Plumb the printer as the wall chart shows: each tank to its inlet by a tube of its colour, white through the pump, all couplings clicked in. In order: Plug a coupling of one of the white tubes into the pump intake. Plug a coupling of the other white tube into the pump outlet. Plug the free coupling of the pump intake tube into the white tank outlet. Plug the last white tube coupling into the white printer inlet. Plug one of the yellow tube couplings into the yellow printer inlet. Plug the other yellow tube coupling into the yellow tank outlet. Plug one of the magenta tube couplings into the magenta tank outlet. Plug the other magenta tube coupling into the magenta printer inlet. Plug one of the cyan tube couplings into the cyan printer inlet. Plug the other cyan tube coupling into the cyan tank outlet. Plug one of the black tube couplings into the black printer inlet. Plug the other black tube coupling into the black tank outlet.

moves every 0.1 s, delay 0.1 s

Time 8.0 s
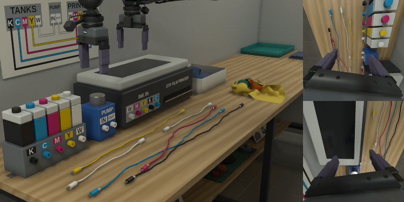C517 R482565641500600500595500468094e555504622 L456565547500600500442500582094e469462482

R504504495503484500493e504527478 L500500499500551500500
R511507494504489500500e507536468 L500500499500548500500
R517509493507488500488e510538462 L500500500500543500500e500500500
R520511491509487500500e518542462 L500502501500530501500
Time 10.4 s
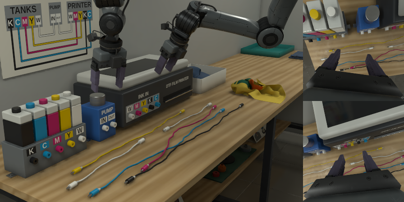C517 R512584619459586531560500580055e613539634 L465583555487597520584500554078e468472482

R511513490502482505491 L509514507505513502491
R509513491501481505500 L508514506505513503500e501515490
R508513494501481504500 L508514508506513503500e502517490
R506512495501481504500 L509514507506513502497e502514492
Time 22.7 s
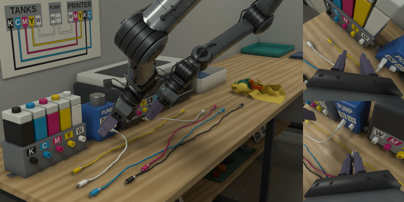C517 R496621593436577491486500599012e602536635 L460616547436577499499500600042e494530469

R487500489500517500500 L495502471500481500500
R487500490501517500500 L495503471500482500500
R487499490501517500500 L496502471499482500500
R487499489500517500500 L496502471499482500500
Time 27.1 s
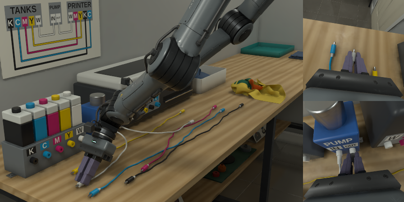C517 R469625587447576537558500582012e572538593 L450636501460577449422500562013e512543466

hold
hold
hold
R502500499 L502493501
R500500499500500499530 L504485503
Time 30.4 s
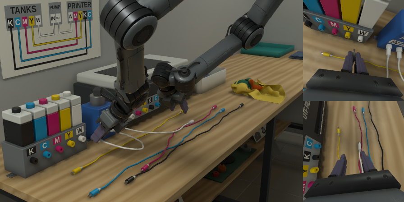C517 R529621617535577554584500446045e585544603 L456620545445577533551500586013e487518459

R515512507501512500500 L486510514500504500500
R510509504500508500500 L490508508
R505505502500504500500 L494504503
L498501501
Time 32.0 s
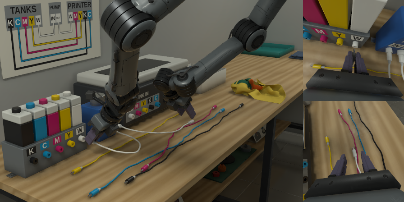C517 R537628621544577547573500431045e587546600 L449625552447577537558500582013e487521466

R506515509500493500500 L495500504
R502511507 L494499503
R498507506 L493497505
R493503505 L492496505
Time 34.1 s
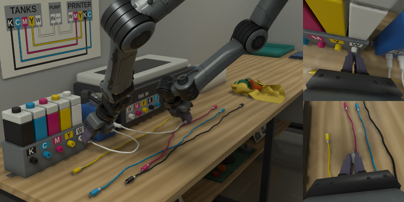C517 R537635627541576550579498438012e586546597 L446625555447577537558500582013e486521469

hold
R498495500 L501499500
R497486499 L500499500500500500530
R495475496
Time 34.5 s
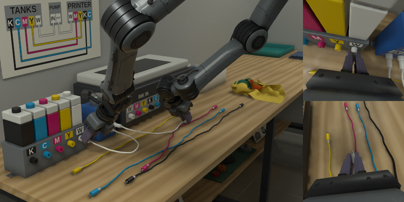C517 R537634627540577551579500438012e587546598 L446625555447577537558500582013e486521469

R493468493500497500500 L500497500
R489474491500492499500 L502490498
R487484491500487499500 L505481496
R485492490500484500500 L506477491500496500500
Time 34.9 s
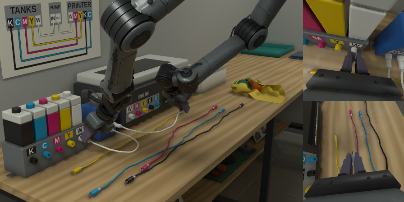C517 R533622624535577554584500446012e589545608 L446622555447577537558500582030e486519466

R487498493500484500500 L506478490500491500500
R487500494500484500500 L503488490500487500500
R486500493500483500500e500500500 L499500489500484500500
R486500493500483500500 L498505490500483500500
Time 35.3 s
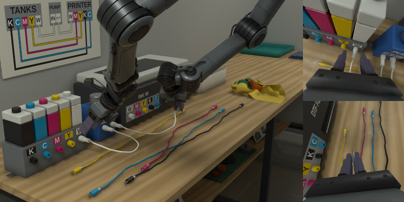C517 R526621620520576561595500469012e589545609 L448615550442577529544500590043e486518462

R486499493500484501500 L498505491500482500500
R486499493500484501500 L498505490500482500500
R485500493500484500500 L499506490500482500500
R486500493500483500500 L498505489500482500500
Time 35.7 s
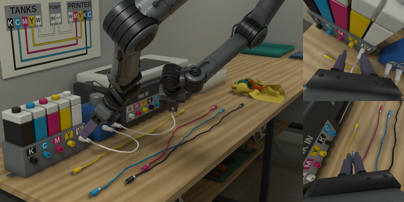C517 R520620617504576564600500494012e591545611 L447617545437577512518500598043e490524465

R486500493500483500500 L498505490500483500500
R486500493500484500500 L498505490499482500500
R485499491500484500500 L499505490499482500500
R486499492500483501500 L499505490500482500500
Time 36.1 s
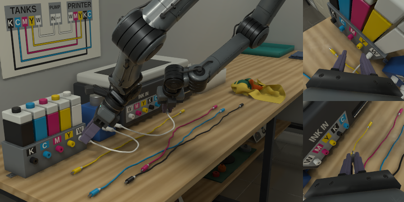C517 R514620614488576563598500519012e592545613 L446619541436577494490500600043e494530469

R486500492500483501500 L499505490500483500500
R487500491500484500500 L500505490500483500500
R486499491500484500500 L500505490500482500500
R486500492500484500500 L500505490500482500500
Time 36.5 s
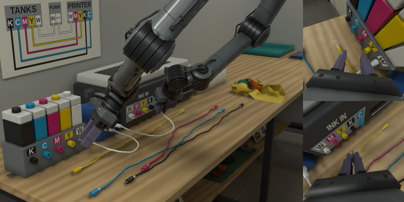C517 R508620611474576559591500541012e594545615 L446621537440577479467500595043e498535472

R486500491499483500500 L500505490500482501500
R487499490499483500500e508502503 L500505490499483501500
R487499491500484500500 L501505491499483500500
R486500491500484500500 L501505491500482500500
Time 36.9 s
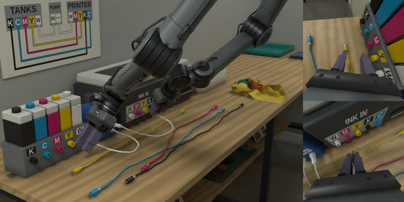C517 R502620607460576550578500563012e597545617 L446624532447577463443500582043e503539478

R485500493500484501500 L500505491500482500500
R482505498500487501500 L500504492500484500500
R479510505500491500500 L501503493500486500500
R480511507499495500500 L501502494500489500500
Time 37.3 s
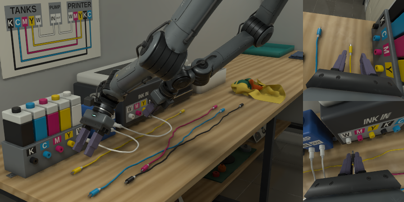C517 R494622604448576540561500580012e596544617 L446626528461577450421500562043e507542486

R486508506499498500500 L501502496500493500500
R495505504
L500500500500499500500
hold
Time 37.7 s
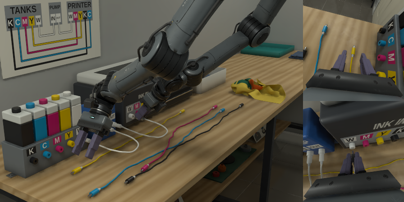C517 R489625607447576537558500582012e594544615 L447627526465577446416500554043e507542487

L500500500
R500500500
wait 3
R497500502
R494499503
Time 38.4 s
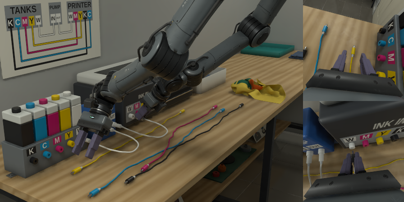C517 R489625607447576537558500581012e593544615 L447627526466577446416500554043e507542488

R494499504
R495500504
R495499504
R493498505
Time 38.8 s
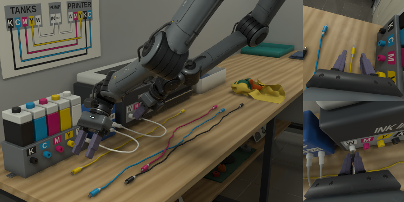C517 R487624608447576537558500581012e592544615 L447627526466577446416500554043e507542488

R492497506
R491497507
R490496507
R488495508
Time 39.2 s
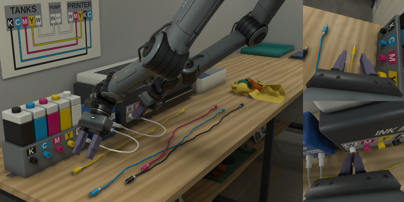C517 R486624609448577537558500582012e591543615 L447627526466577446416500554043e507542488

R486495510
R485494511
hold
hold
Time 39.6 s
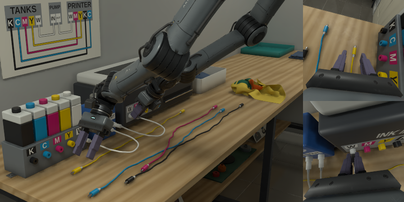C517 R484624610449578536558500582012e590543614 L448627526466577446416500554043e507542488

R492496506
R496498503
R499499500 L497499502
R502500498
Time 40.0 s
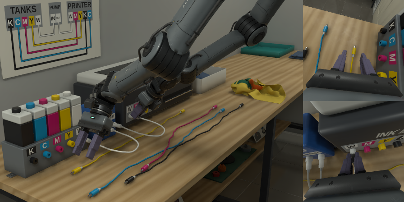C517 R485625610448577537558500582012e590543614 L447627526466577446416500554043e507542488

R503500498
hold
hold
R501500499
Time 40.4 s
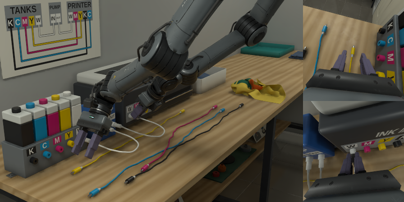C517 R485625610447576537558500581012e591543615 L446627526465577446416500554043e507542488

R500499500500500499530
hold
R500499500500500500500
hold
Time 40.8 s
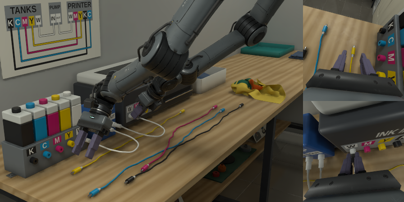C517 R484624610447576537558500582023e591543615 L447627526466577446416500554043e507542488

hold
hold
R500499500
R503492498
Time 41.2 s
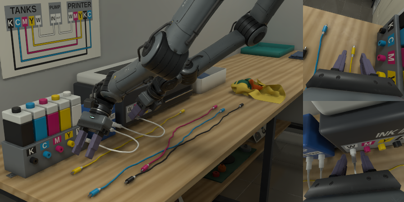C517 R485624610447576537558500582042e591543615 L447627526466577446416500554043e507542488

R506483498500501500500
R511477501500505500500e512501509
R515476506500509500500
R517486512500513500500
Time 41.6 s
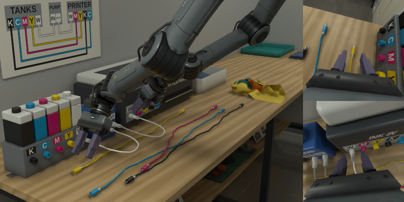C517 R489615610450576541564500577042e596543619 L447627526466577446416500554043e507542488

R517497518500517500500
R517502520500518500500
R517503520500518500500
R518503520501518500500
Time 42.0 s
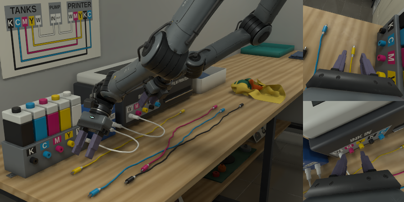C517 R496614617461576551580501561042e596543620 L447627526466577446416500554043e507542488

R518503520501518500500
R518502519500518500500
R518502519500518499500
R518503520500518499500
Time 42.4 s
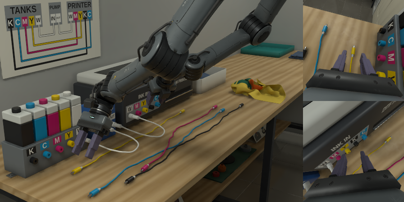C517 R505616627479576561594500533042e596543619 L447627526466577446416500554043e507542488

R517502519500518500500
R518503519500519500500
R518503518500518500500
R518502518500518500500
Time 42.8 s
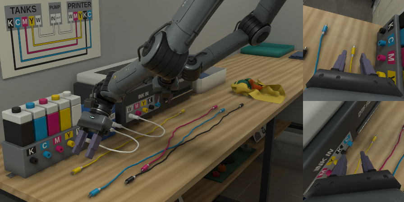C517 R513617636496577564600501505042e595543619 L446627526465577446416500554043e507542488

R518502518500518500500
R518503518500518500500
R518504518500518499500
R518508518500518499500
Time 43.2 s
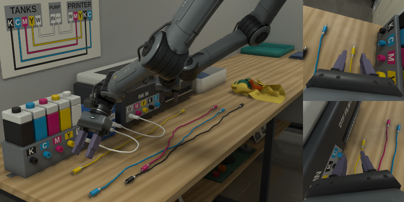C517 R522618644515577563597500477042e594543617 L447627526466577446416500554043e507542488

R517512517500518500500e491502488
R517515515500516500500e490501485
R515516513500514500500e489500487
R511512511501511500500
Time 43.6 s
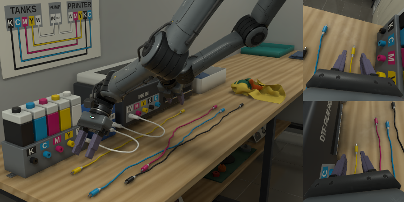C517 R529625651530577557588500453042e590544612 L447627526465577446416500554043e507542488

R507508507501508500500
R503504503
hold
hold
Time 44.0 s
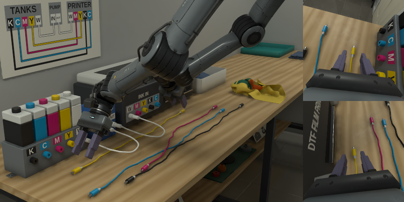C517 R531627652534576555585500447042e588543610 L447627526466577446416500554043e507542488

hold
R502504504499500500484 L497504496500501500484
R505510509 L494510491
R507514511500500500500 L492514488500501500500
R507516511 L492516488500502500500
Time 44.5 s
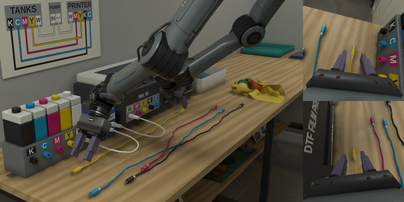C517 R532629655534577554585500447042e588544610 L445629524465577446416500555043e507542488

R504514508 L495514492
R502510503 L498510497
R500506501 L499506500
R500503500
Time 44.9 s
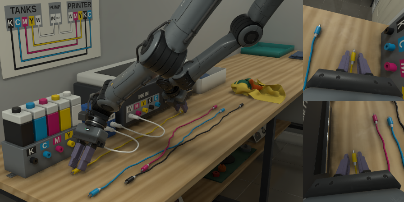C517 R534635658534577555585500447026e585543608 L443635521464577447417500556027e506542490

L500501499
hold
R501500500500500500474 L500500499500500500474
L500500500
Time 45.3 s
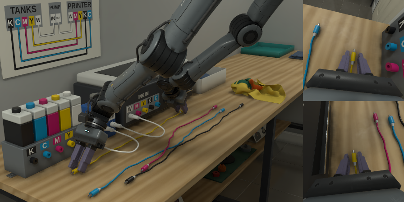C517 R535636658534577555585500447026e585543608 L443636520464577447417500556027e506541490

R500500500
hold
hold
hold
